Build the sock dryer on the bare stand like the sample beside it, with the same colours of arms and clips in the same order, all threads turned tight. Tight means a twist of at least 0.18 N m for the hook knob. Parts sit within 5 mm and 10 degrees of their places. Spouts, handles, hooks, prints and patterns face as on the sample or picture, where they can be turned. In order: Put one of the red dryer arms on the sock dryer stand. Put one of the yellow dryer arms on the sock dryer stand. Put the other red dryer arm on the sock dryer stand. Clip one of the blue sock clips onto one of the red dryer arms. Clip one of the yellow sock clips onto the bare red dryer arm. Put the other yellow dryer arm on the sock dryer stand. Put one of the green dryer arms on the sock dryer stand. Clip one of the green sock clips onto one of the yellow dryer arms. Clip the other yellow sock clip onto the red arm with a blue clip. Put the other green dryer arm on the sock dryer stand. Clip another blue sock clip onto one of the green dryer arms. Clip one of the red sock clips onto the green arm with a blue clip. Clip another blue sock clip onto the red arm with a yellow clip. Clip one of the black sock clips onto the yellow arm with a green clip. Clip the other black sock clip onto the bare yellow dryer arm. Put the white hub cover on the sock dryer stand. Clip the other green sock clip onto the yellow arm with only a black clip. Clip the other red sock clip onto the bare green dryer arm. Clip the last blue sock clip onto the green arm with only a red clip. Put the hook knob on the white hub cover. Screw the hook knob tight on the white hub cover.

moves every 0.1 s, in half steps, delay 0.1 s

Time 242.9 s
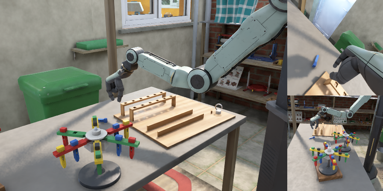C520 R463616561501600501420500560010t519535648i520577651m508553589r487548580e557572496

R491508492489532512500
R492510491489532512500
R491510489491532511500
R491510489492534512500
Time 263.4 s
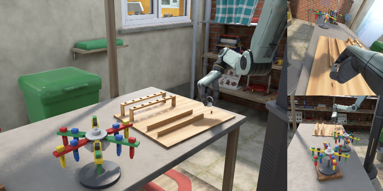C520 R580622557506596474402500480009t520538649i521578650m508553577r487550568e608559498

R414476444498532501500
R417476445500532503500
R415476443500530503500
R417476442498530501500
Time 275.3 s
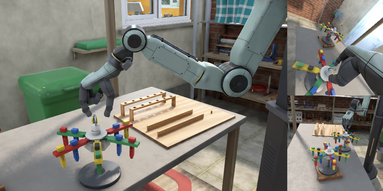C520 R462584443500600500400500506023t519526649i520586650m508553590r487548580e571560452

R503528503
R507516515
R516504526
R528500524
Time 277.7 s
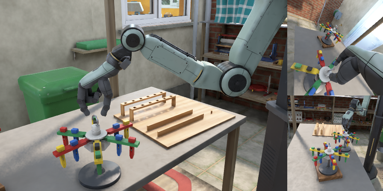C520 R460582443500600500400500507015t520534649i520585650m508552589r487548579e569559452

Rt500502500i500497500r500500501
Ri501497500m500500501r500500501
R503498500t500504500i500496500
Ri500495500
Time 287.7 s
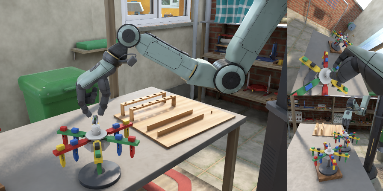C520 R459582442500600501408500461007t520538649i521575650m508553589r487548580e565558457

R501500502499424498500
R501498502499424498500
R501500502499420498500
R501500502499418498500
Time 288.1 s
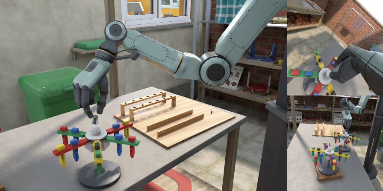C520 R460582442499600501446501416007t520538649i521575650m508553589r487548580e553551462

R500500503499418498500
R500500503499418498500
R501498502499440498500
R503496500500474497500
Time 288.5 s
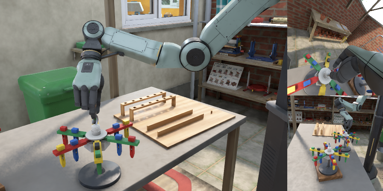C520 R459582443499600500500500400007t520538649i521575650m508553589r487548580e539539464

R503498500
hold
hold
R500502500500482500500
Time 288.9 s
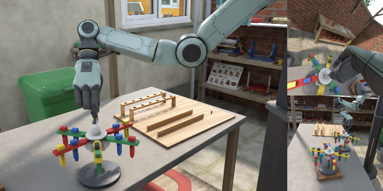C520 R460582443500600500502500400007t520538649i521575650m508553589r487548580e538538464

R498502501500452500500
R498500501500438500500
R500498500500452506500
R503500500499476511500
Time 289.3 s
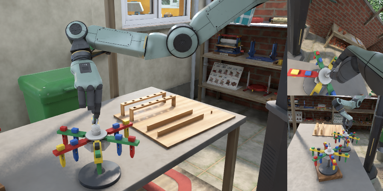C520 R459582443499600500536500407007t520538649i521575650m508553589r487548580e531530463

R504510502499492511500
R504524502
R501530502
R497528500
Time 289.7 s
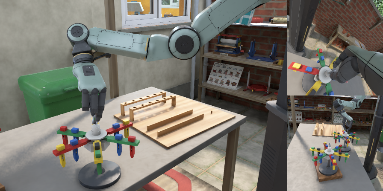C520 R460585443493600499542502409007t519537649i521575650m508553589r487548580e532531462

R499518498502504493500t501503500i500499500
R500504497501510486500t501508498i501494498m500500499r500500499
R502498499499528490500t502515496i502487496m500500496r500500496
R502498499499552496500t502518494i502485495
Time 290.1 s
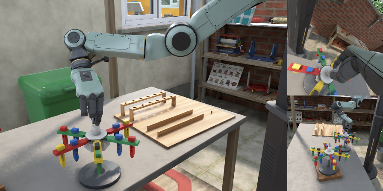C520 R459588443499600500536500407005t518538649i522571649m508553589r487548579e530529462

R504500499499564498500t503516495m500500496r500500496
R506498498500570500500t503509497i500497499m500500496r500500497
R506496495501576502500t504506499i500501501m500500496r500500497
R505498493500580503500t505505499m500500496r500500497
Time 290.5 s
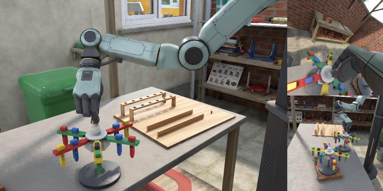C520 R459589443501600501480501402000t515545647i523563646m508553583r487548574e545544464

R503498495498580501500t505505499i499501501m500500496r500501497
R503498495498568501500t505502500i499504501r500501497
R500496494498538501500t508500501i499505502m500500497
Ri499506502m500500499r500501499
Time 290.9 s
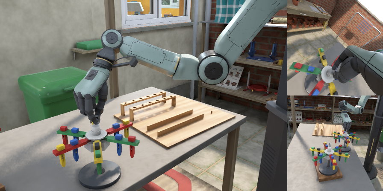C520 R460589443500600500439500421000t508543647i523564647m508553579r487549570e557553461

Rt511500501i498506502m500500502r500501501
Rt511500501i498507502m500500504r500500503
R500498497501496502500t511499501m500499505r500499504
R499498498501482502500m500499505r500499504
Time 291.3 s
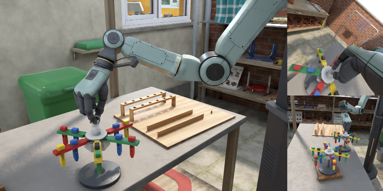C520 R460589443500600500440500420000t508542647i523564648m508553582r487550573e557553461

R499498498500462500500t511499502i498507502m500500503
R500498500499440498500t510498502i498508502m500500503r500500503
R501498502499426498500t509497502i499508502m500500503r500499504
R503488500500448500500t506497501i499506501r500499504
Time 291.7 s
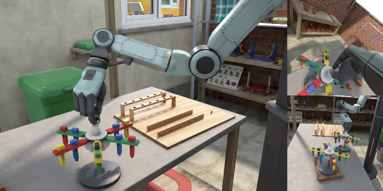C520 R459589443500600500479500402002t516540648i521571650m508552586r487549577e545545464

R504476499500482500500t504497500m500500503
R504468499t503498500
R503466500500500500500t503500500r500500501
R500470500t502497500i500503500m499500501
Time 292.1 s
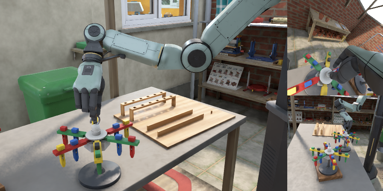C520 R460583443500600500487500401007t520537649i521575650m508552589r487548579e543542464

R500476500t500494500i499506500
R507470502t499491500i499509500
R518462503t499490500i499511500
R531464503t499489500i499512500
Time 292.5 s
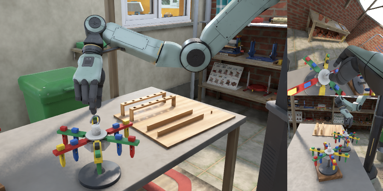C520 R461577443500600500487500401017t520530649i520581650m508552590r487548580e542542464

R542470504t500489500i499512500
R541478502t500491500i499509500
R534486503
R523490502
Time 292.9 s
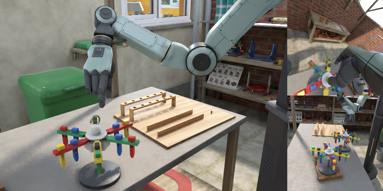C520 R469570444499600500487500401036t519518649i519595650m507552590r487548580e547546464

R514494501
R507498502
hold
hold
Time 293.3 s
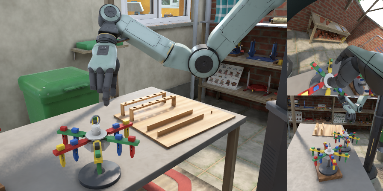C520 R472569444500600500487500401038t519517649i519596650m507552590r487548580e549547464

hold
hold
R502498499
hold
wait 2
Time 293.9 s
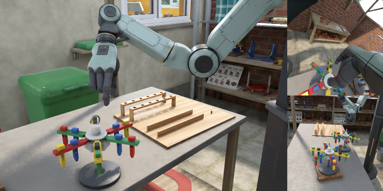C520 R472569444500600500487500401038t519517649i519596650m507552590r487548580e549547464

hold
hold
hold
R500500500
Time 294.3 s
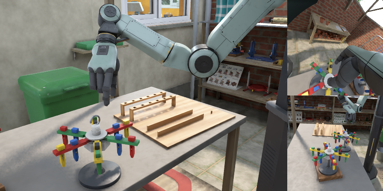C520 R472569444500600500487500401038t519517649i519596650m507552590r487548580e549547464

hold
hold
hold
hold
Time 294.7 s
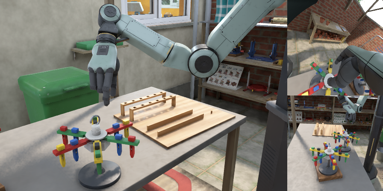C520 R472569444500600500487500401038t519517649i519596650m507552590r487548580e549547464

done
